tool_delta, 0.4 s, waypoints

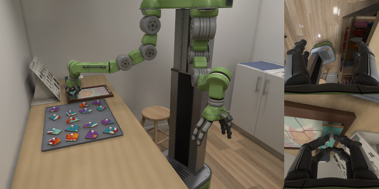R -494 543 1443, -30 83 47, -84 0 -54, 8, tips 18 -12 146, 18 12 146, -18 7 145, -18 -7 144. L 284 504 788, 0 100 0, -94 0 -33, 126, tips 18 74 147, 18 -74 147, -18 -74 147, -18 74 147. Base. Camera 601, 0 37 93, 100 1 0

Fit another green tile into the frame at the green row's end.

R506501507500500500492t500504498i500494498m500499499r500501500 L500500500 B500500500
